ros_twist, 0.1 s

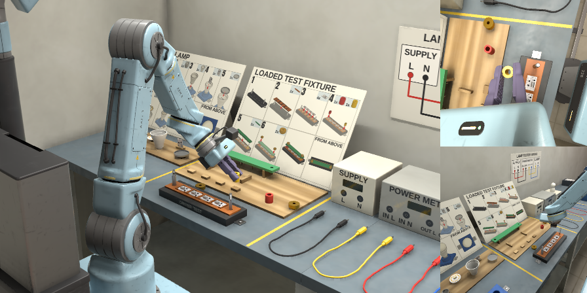R 427 -7 104, 25 -67 -70, -94 -35 0, 16. Camera -598 -945 736, 67 65 -37, 69 -72 -1

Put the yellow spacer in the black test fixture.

twist: {linear: {x: -0.125, y: -0.054, z: -0.001}, angular: {x: -0.06, y: -0.05, z: -0.46}}
gripper: {position: 0.009}
